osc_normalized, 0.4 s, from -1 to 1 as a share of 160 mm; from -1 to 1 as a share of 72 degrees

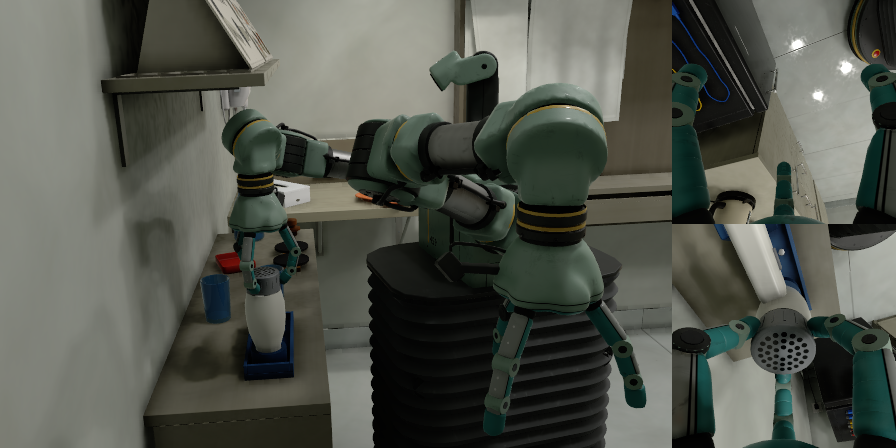R 473 107 168, 0 0 -100, -50 87 0, 50, tips 0 -33 146, 28 17 146, -30 16 146. L 268 637 222, 0 0 -100, 0 -100 0, 142, tips 0 82 147, 71 -41 147, -71 -41 147. Base. Camera 579 1129 545, -22 -94 -27, -97 24 -4

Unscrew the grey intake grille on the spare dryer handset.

[0.003, -0.003, 0.002, 0.003, 0.001, 0.665, 0.50, 0.000, 0.000, 0.000, 0.000, 0.000, 0.000, 0.000, 0.000, 0.000, 0.000, 0.000, 0.000, 0.000, 0.000, 0.000, -1.00, 0.000, 0.000, 0.000, 0.000, 0.000, 0.000, 0.000, 0.000, 0.000, 0.000, 0.000, 0.000]
